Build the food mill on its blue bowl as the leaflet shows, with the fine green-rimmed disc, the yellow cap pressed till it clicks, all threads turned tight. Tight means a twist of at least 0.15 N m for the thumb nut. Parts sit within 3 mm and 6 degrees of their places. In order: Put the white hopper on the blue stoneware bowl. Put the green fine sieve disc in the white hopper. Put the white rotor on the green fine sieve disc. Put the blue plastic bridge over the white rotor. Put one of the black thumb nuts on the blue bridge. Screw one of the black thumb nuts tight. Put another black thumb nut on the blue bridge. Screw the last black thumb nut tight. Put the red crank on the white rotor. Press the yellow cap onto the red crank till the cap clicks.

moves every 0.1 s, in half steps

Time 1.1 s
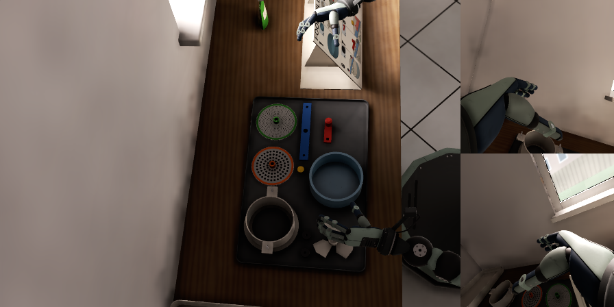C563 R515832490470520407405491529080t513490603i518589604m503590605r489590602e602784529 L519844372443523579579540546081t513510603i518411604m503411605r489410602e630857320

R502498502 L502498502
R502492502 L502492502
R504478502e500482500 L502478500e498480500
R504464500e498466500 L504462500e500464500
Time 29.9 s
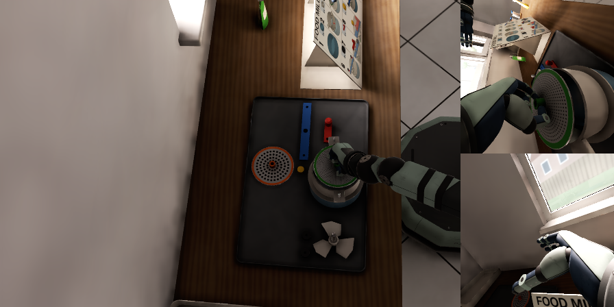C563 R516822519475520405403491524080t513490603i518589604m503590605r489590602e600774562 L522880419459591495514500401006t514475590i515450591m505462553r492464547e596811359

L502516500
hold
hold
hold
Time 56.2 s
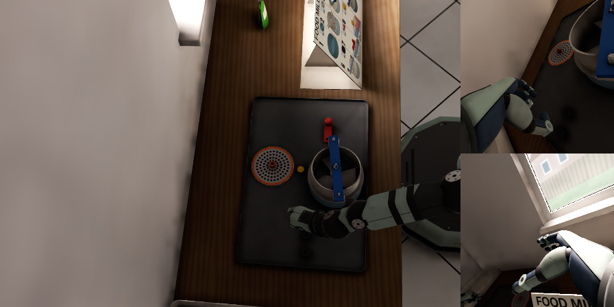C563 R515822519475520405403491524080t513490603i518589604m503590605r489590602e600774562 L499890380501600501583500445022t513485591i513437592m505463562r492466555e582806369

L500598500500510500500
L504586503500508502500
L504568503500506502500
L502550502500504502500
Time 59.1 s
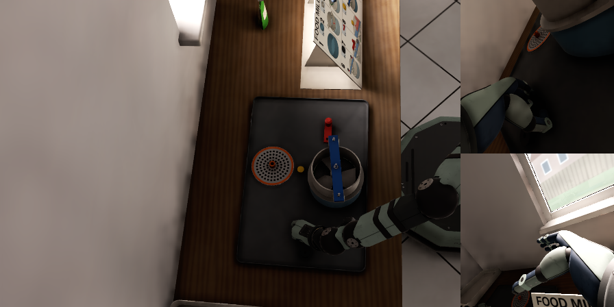C563 R516822519475520405403491524080t513490603i518589604m503590605r489590602e600774562 L500916380501600500579500439015t514480591i514442592m505463562r492466555e573824372

Li500505500
Lt501497499i501505500
Lt500499499i500502499
Lt500495498i501506497m500500498r500500498
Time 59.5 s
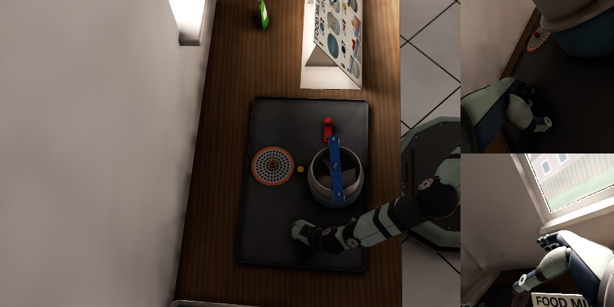C563 R516822519475520405403491524080t513490603i518589604m503590605r489590602e600774562 L500916380501600500579500439012t514479591i515446592m505463562r492466555e573824372

Lt501491496i502509495m500500497
L502490500500496500500t501490496i502510495r500500497
L502474500500488500500t501488496i502512495m500500497
L502456500500478502500m500500497r500500498
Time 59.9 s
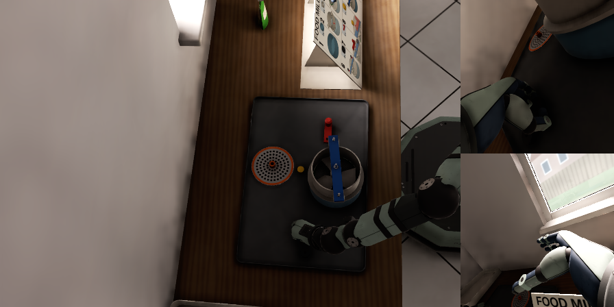C563 R515822519475520405403491524080t513490603i518589604m503590605r489590602e600774562 L500914380501600500582499442011t514478591i515446591m505463559r492466552e574822372

L502438500498470502500r500500498e529458482
L505422505498456500500t501488495m500500497r500500498
L507406511500440500500
L510406517500426500500m500500498r500500498
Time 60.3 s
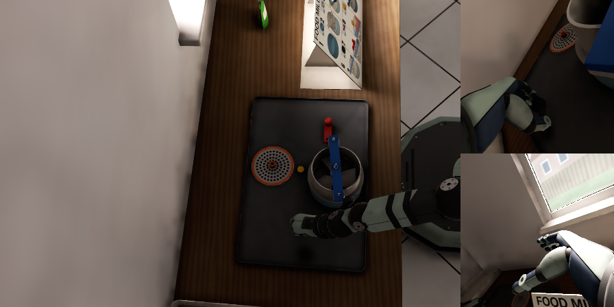C563 R516822519475520405403491524080t513490603i518589604m503590605r489590602e600774562 L500898381500600501596500471011t514478591i515446592m505463556r492466550e583811367

L513410526498414500500m500500498r500499498
L515420534498406500500
L517434541498404500500
L516448545498404500500m500499499r500499499
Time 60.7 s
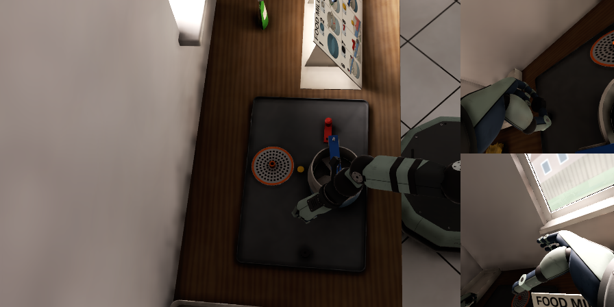C563 R516822519475520405403491524080t513490603i518589604m503590605r489590602e600774562 L503882387501600501593499537011t514478591i515446592m505463554r492465548e581798374

L517460549498404500500
L519468553498404500500
L521476555500404500500e433478646
L523484556500402500500e447482662
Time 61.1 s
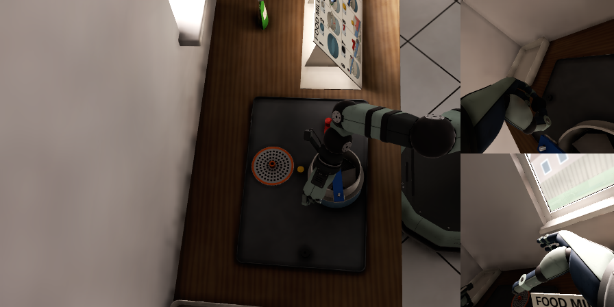C563 R515822519475520405403491524080t513490603i518589604m503590605r489590602e600774562 L507874397500600500547500588011t514478591i515446592m505462553r492464547e568790399

L523488554498402500500e459498666
L525492556498404500500e468520657
L525496556500404500500e474542642
L525500556500406500500e480564629
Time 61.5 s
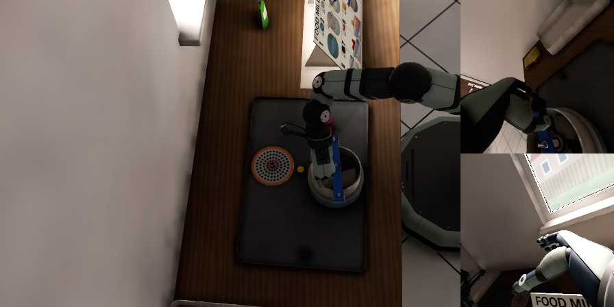C563 R516822519475520405403491524080t513490603i518589604m503590605r489590602e600774562 L511872409501600499476501597011t514478591i515446592m505462553r492464547e561793431

L523502556502408500500e487574611
L524502558502408502500e492574586
L526500558500406502500e493564552
L529502556502404500500e490542513
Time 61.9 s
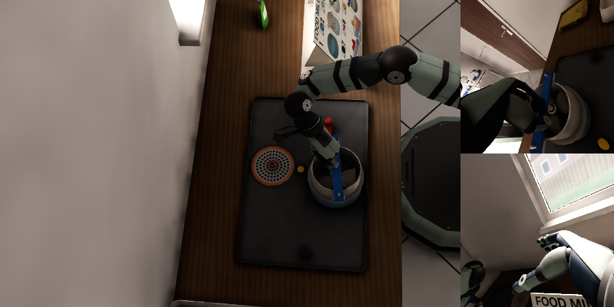C563 R516822519475520405403491524080t513490603i518589604m503590605r489590602e601774562 L515873422499600499420500560011t514478591i515446592m505462553r492464547e559806449

L529506552502404500500e489512478
L528508548502404500500e488494456
L526508548502406500500e486490440
L524510544502414500500e487492434
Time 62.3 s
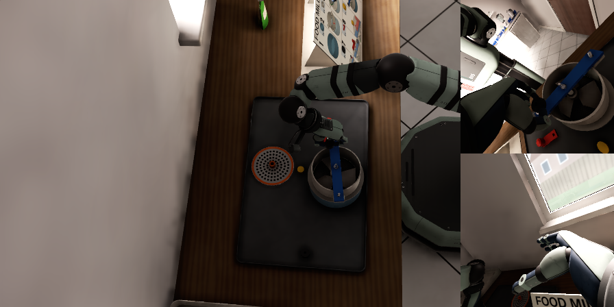C563 R516822519475520405403491524080t513490603i518589604m503590605r489590602e601774562 L520874433500600499400500494011t514478591i515446592m505462553r492464547e557805442

L519512537502428500500e487500432
L516514528502442500500e487510434
L512518516502462500500e488518440
L507516507502478500500e493516451
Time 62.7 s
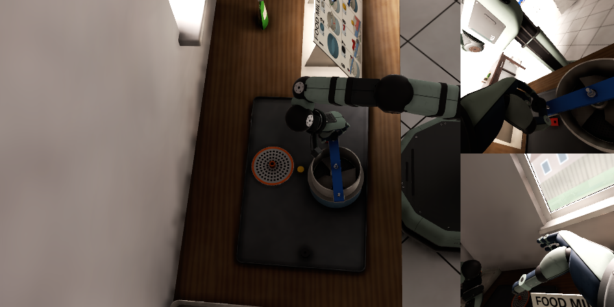C563 R516822519475520405403491524080t513490603i518589604m503590605r489590602e600774562 L522877440500600500412500453011t514478591i515446592m505462553r492464547e555806428

L504508503502490500500e498508473
hold
hold
hold
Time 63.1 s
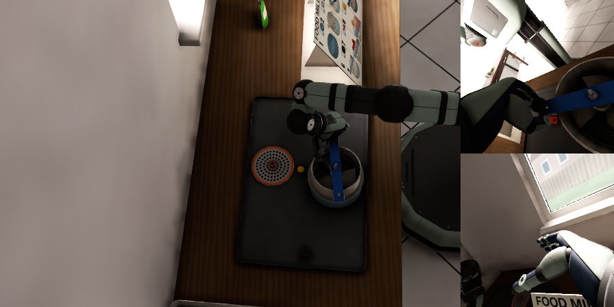C563 R516822519475520405403491524080t513490603i518589604m503590605r489590602e601774562 L522878440500600501414501449011t514478591i515446592m505462553r492464547e555807424

hold
hold
L506502497
hold
hold
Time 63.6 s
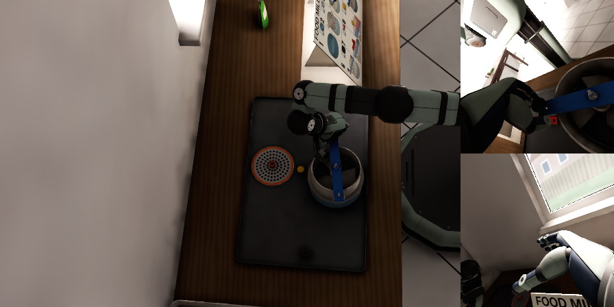C563 R516822519475520405403491524080t513490603i518589604m503590605r489590602e601774562 L523878440500600501414501449011t514478591i515446592m505462553r492464547e555807424

hold
hold
L504500503
L504502503e500500498
L504502503e501498496
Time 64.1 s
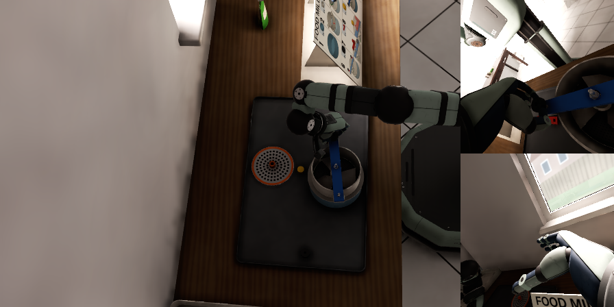C563 R516822519475520405403491524080t513490603i518589604m503590605r489590602e601774562 L523879440501600501414501449011t514478591i515446592m505462553r492464547e555807424

L504502501e501498496
L504504501e498504498
L504508501e499506496
L504510501e499506496
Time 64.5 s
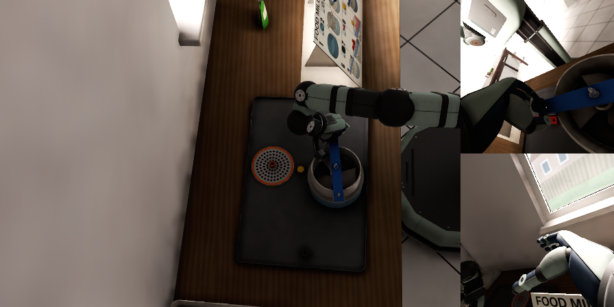C563 R516822519475520405403491524080t513490603i518589604m503590605r489590602e600774562 L523880440500600501414501449011t514478591i515446592m505462553r492464547e555807422

L504510501e499506496
L504498499e499502508
hold
hold
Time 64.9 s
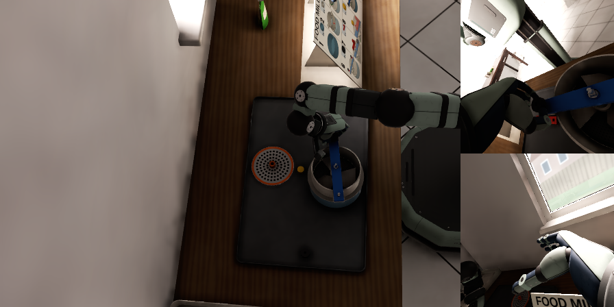C563 R515822519475520405403491524080t513490603i518589604m503590605r489590602e600774562 L523880440501600501414501449011t515478591i515446592m505462553r492464547e555807422

hold
hold
hold
L504496501
L502494500
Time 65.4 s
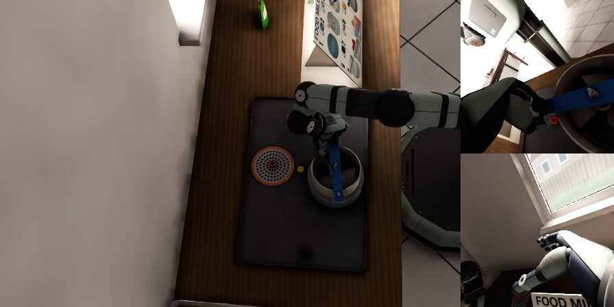C563 R516822519475520405403491524080t513490603i518589604m503590605r489590602e601774562 L523880440500600501414501449011t515478591i515446592m505462553r492464547e555807422

hold
hold
hold
L506500499e501498494
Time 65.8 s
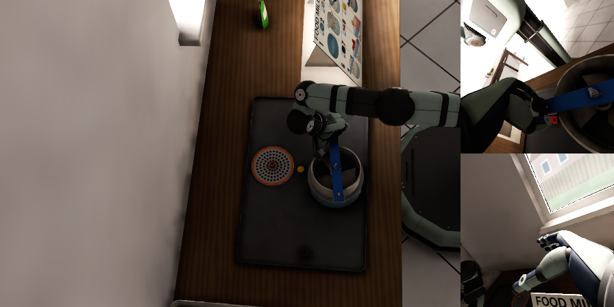C563 R516822519475520405403491524080t513490603i518589604m503590605r489590602e601774562 L522879440500600501414501449011t515478591i515446592m505462553r492464547e555806422

L506500499498500502500e501496490
L506502499e501500494
L504508499e499506496
L504510501
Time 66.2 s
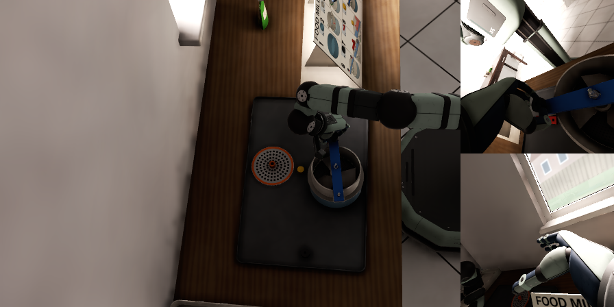C563 R516822519475520405403491524080t513490603i518589604m503590605r489590602e601774562 L523880440500600500414500449011t515478591i515446592m505462553r492464547e555806419

L504510501
L504510501
hold
L504498501
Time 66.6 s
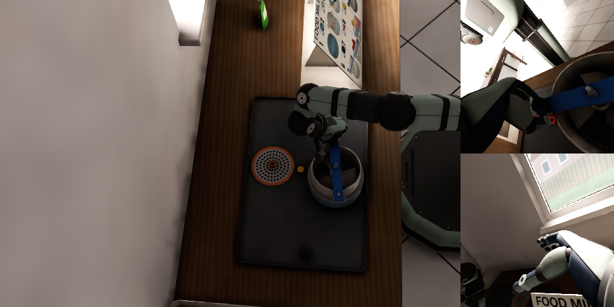C563 R516822519475520405403491524080t513490603i518589604m503590605r489590602e601774562 L523882440500600500414500449011t515478591i515446592m505462553r492464547e555807419

hold
hold
hold
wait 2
Lt500488495i503513493r500499499
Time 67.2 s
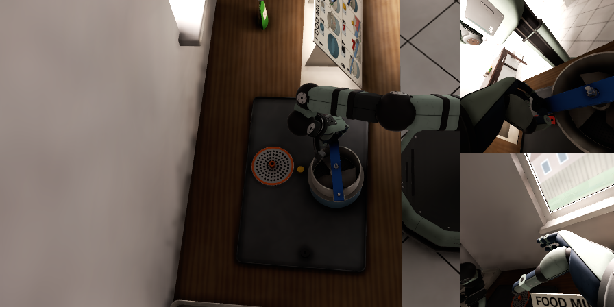C563 R516822519475520405403491524080t513490603i518589604m503590605r489590602e601774562 L523882440500600500414500450011t515478591i515446592m505462553r492464547e555807419

Lt500487494
Le496510514
Le495512520
L504500499500512500500
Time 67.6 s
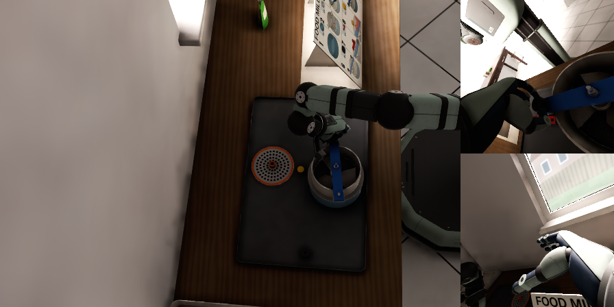C563 R516822519475520405403491524080t513490603i518589604m503590605r489590602e601774562 L523882441500600500413500450011t514478591i517446592m505462553r492464547e555808421

L504500499500528500500
L504500499500552500500
L506498499500574500500
L506498497498592500500
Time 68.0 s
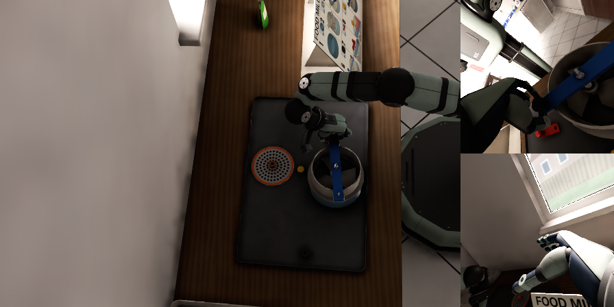C563 R516822519475520405403491524080t513490603i518589604m503590605r489590602e601774562 L523882441500600500400500491011t514478591i517446592m505462553r492464547e556804433

L505498497500604500500
L505498497500612500500
L505498497500612500500
L503498496500610500500
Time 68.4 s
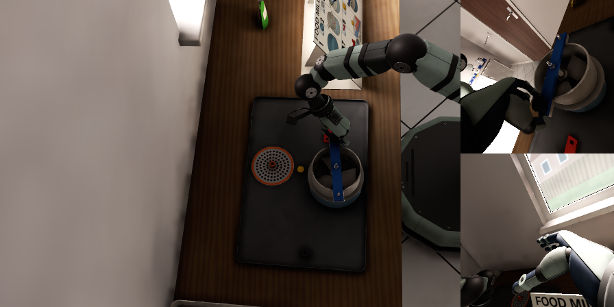C563 R516822519475520405403491524080t513490603i518589604m503590605r489590602e601774562 L524882440500600500426500567011t514478591i517446592m505462553r492464547e564797451

L503498496500602500500
L503498496500564500500t502487494
L503498496500522500500
hold
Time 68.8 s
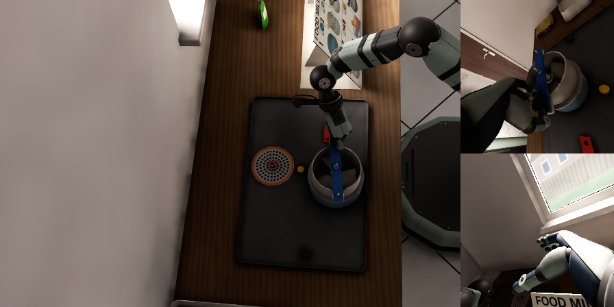C563 R516822519475519405403491524080t513490603i518589604m503590605r489590602e601774562 L524882440500600500457500590011t514478591i517446592m505462553r492464547e571792457

hold
L502498498
L502498498500500502500
L502498498500512500500e499500496
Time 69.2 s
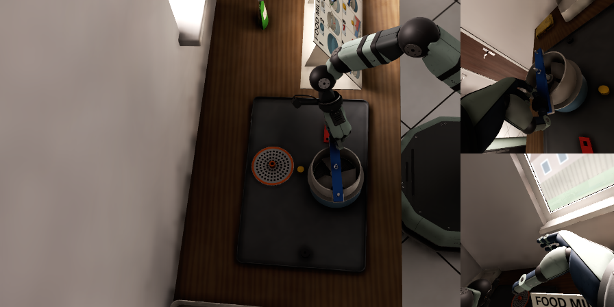C563 R516822519475520405403491524080t513490603i518589604m503590605r489590602e601774562 L523882440500600500458500591011t514478591i517446592m505462553r492464547e571792457

L502498498500528500500e499494494
L502498498500550500500e506482487
L503498496500568500500t502487494i500514492e506474475
L503498496500588500500e506466458
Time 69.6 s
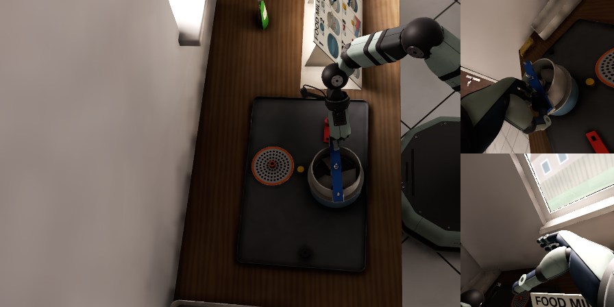C563 R516822519475519405403491524080t513490603i518589604m503590605r489590602e600774562 L523882440500600500498500600011t515478591i514446592m505462553r492464547e572788454

L501498494500604500500
L501498494500612500500
L501498496500614498500
L500498498500614498500
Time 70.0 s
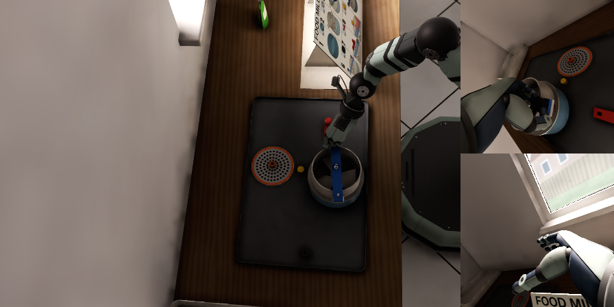C563 R516822519475519405403491524080t513490603i518589604m503590605r489590602e601774562 L523882440501600500572499570011t516478591i514446592m505462553r492464547e577777446

L500500498502612500500
L500498498502608500500
L500498498502600500500
L498498498500596500500
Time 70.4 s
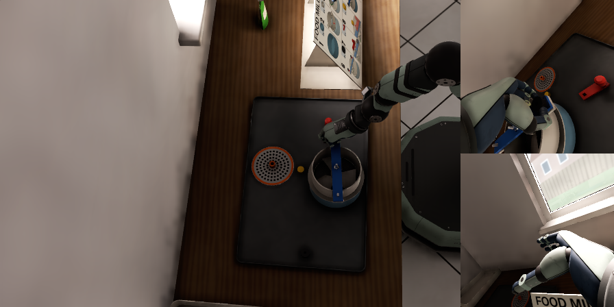C563 R516822519475520405403491524080t513490603i518589604m503590605r489590602e600774562 L523882440501600500600499499011t516478591i514446592m505462553r492464547e578772426

L498498498500594500500
L498498500502596500500
L498498500502602500500
L500498502500610500500
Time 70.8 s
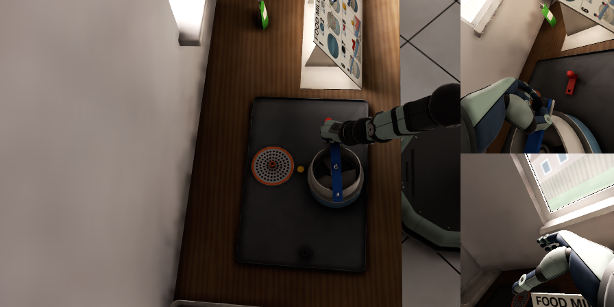C563 R516822519475520405403491524080t513490603i518589604m503590605r489590602e600774562 L523882440500600499574499433011t516478591i514446592m505462553r492464547e577777404

L500498502500614500500
L500500502500616498500
L502500502500618498500
L502498502500618498500
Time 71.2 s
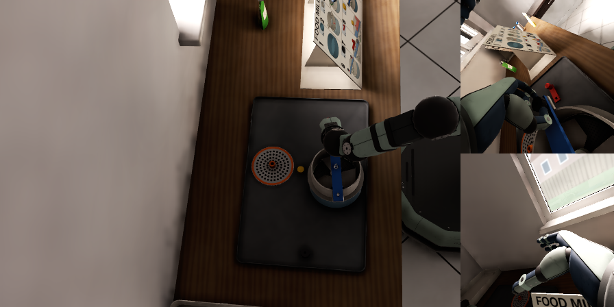C563 R516822519475520405403491524080t513490603i518589604m503590605r489590602e600774562 L522882440500600499499499400011t516478591i514446592m505462553r492464547e570785402

L504498503500616498500
L504500501500616498500
L506500501500616500500
L506500501498616500500
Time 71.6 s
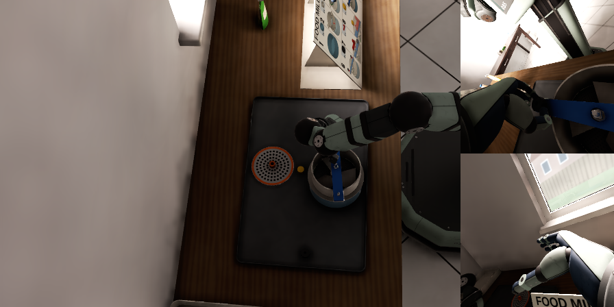C563 R515822519475520405403491524080t513490603i518589604m503590605r489590602e601774562 L523882440499600501424499435011t516478591i515446592m505462553r492464547e561795412

L506500501498616500500
L504500501498614498500t499487494
L504500501498614498500
L504500499498612500500e502516603
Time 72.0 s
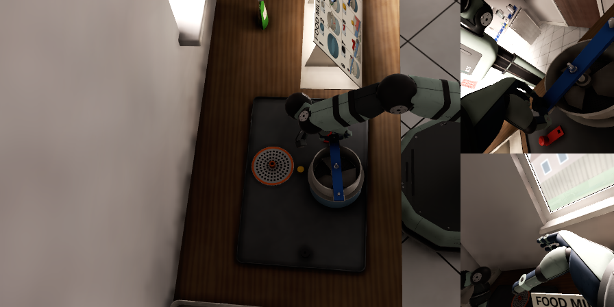C563 R516822519475520405403491524080t513490603i518589604m503590605r489590602e601774562 L523882440500600501401499513011t516478591i515446592m505462553r492464547e556803428

L506500499498600500500
L506498499498576500500
L504498501498546500500
hold
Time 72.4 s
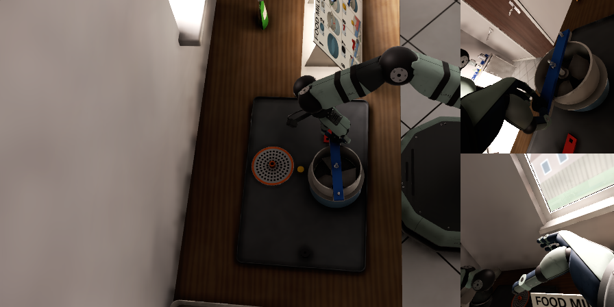C563 R516822519475520405403491524080t513490603i518589604m503590605r489590602e601774562 L523882440500600500418500557011t516478591i515446592m505462553r492464547e560804447

hold
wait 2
Lt499490496i502511494
Lt500496498i501505498
L504496501500496500500t500501500i500500501
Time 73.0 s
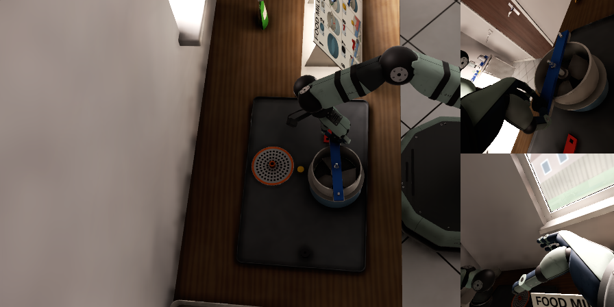C563 R516822519475520405403491524080t513490603i518589604m503590605r489590602e601774562 L523882440500600500418500557011t516478591i514446592m505462553r492464547e560804448

L504494501500490500500i500499500
L502490500498472502500t500502500
L502488500498452502500i500499499
L502488498500430502500t500503500i500498499
